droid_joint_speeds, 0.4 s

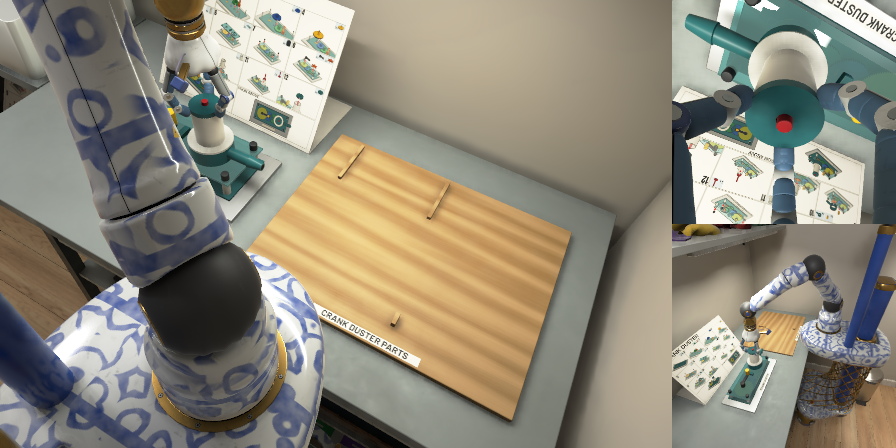R joints -67 40 -36 95 25 51 -64, 443 322 174, 6 -2 -100, 6 100 -2, 51, tips 0 -33 146, 30 18 146, -29 17 146. Torso joints 594. Base. Camera -104 -200 785, 56 24 -79, 48 -87 7

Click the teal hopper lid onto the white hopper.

[0.00, 0.00, 0.00, 0.00, 0.00, 0.00, 0.00, 0.76, 0.000, 0.075, -0.044, -0.085, -0.049, -0.069, 0.083, -0.050, -0.071, 0.000, 0.000, 0.000, 0.000]
